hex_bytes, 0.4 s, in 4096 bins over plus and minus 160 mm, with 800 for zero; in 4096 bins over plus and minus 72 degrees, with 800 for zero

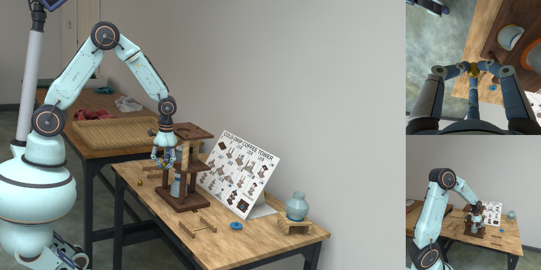R -103 629 1555, 1 100 0, 94 -1 34, 17, tips 0 -15 146, 14 8 146, -15 9 146. Base. Camera 839, 3 30 95, 100 -9 0

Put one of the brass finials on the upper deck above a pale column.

7EA86B2E78027FE7E9FBD800800800800800800800800800800800800
